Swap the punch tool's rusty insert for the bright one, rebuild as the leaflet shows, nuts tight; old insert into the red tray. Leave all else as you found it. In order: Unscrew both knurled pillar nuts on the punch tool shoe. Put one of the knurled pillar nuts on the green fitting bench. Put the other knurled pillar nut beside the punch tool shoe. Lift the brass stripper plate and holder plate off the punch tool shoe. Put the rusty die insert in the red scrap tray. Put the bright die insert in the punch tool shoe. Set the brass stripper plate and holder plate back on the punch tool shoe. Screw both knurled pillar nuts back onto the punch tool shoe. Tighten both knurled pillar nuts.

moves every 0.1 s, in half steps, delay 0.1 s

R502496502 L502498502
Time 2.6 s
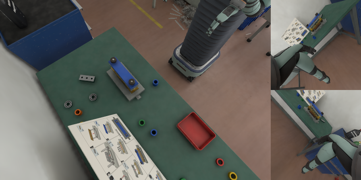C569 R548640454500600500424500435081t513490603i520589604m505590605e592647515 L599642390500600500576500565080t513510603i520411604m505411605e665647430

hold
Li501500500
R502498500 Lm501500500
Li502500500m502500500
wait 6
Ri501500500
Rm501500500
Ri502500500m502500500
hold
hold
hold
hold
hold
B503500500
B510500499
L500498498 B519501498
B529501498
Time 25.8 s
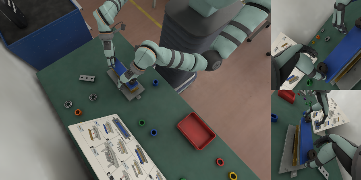C569 R467648350500600500498500400057t512503605i521572605m505572605e486619442 L485648318500600500585500553062t513503604i520428605m505428605e576627334

R499500508 L476496502t503489501
L478496491t500489501
L485496482t497491500
Rt500501500 L494496479t496494500
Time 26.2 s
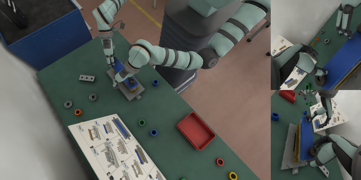C569 R466649351500600500498500400054t513506605i521572605m505572605e485619443 L480648317500600500585500553052t518493605i520428605m505428605e572625334

L502496477t495497499
L511496480t495500499
L518496485t496502500
R502496502 L523498492t497505500
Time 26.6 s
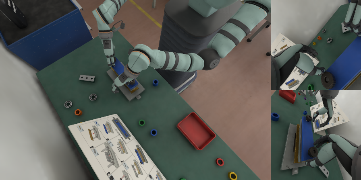C569 R466649351500600500499500400053t513506605i521572605m505572605e485619443 L482648312500600500585500553045t513486604i520428605m505428605e573624332

L524498500t498506500
L526498510t500508500e519510493
L525496518t502509500
L521496529t504508500
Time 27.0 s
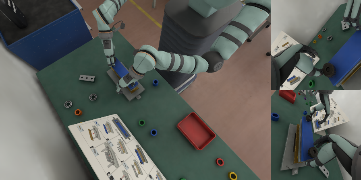C569 R467648351500600500499500400053t513506605i521572605m505572605e485619443 L487648312500600500585500553051t508492604i520428605m505428605e578626331

L516496538t505505500
L514498534t506502501
L514498524t503499501
L514500512t500497500
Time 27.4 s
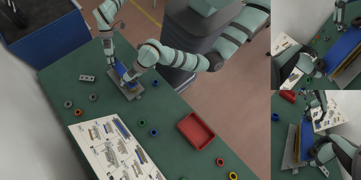C569 R466648351500600500498500400053t513506605i521572605m505572605e485619443 L490648319500600500585500553056t514497605i520428605m505428605e580630333

Lt499497500
hold
hold
Lt500499500
R502496498
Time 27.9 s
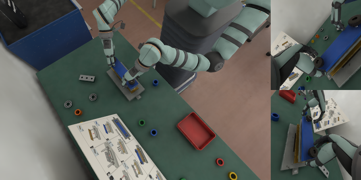C569 R466648351500600500499500400053t513506605i521572605m505572605e485619443 L491648319500600500585500553053t513494604i520428605m505428605e580631333

R501496494
R502498489 L502496502
R502498486
R501496482
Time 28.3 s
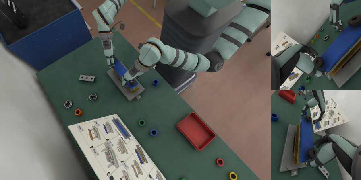C569 R466649349500600500499500400053t513506605i521572605m505572605e486618440 L491648319500600500585500553052t513493604i520428605m505428605e580631333

R501496480
R493496483
R484496486t500507500
R485496482t501509500
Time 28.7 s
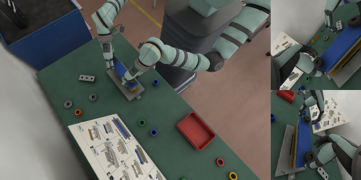C569 R465648346500600500499500400060t512500604i521572605m505572605e486616436 L491648320500600500585500553052t513493604i520428605m505428605e580631333

R494498477t502510500
R504496477t504509501
R513494480t506507501
R520494485
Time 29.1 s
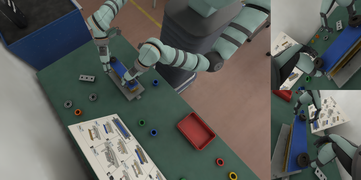C569 R463649341500600500499500400052t510508604i521572605m505572605e487614432 L491648319500600500585500553052t513493604i520428605m505428605e580631333

R525496492t505500500
R525498502t503497500
R522498511t502496500
R517498517t501495500
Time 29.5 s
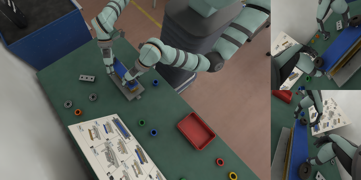C569 R468648339500600500499500400047t515513604i521572605m505572605e488615432 L491648319500600500585500553052t513493604i520428605m505428605e581631333

R510498523t499494500
R500498526t498493500
R492498526t495492500
R483498521t493493500
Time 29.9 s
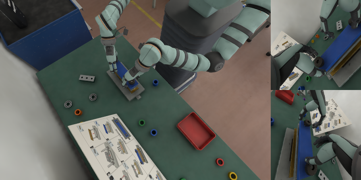C569 R470648343500600500498500400050t519509605i521572605m505572605e487617436 L491648319500600500585500553052t513493604i520428605m505428605e580631333

R476498514t491496500
R474496504t491501500
R478496491t492505500
R485496482t496507500
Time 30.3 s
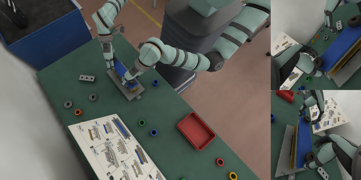C569 R465648346500600500498500400060t510499604i521572605m505572605e486616436 L491648320500600500585500553052t513493604i520428605m505428605e580630333

R493496481t500508500
R503494479t502507500
R511494480t504506500
R518496485t505504500
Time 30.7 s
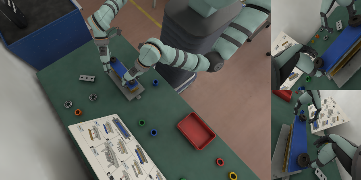C569 R463648341500600500499500400052t507507604i521572605m505572605e487613431 L491648319500600500585500553052t513493604i520428605m505428605e580631333

R523498492t506501501
R524498500t506499501
R524498510t506496501
R520498521t504494500
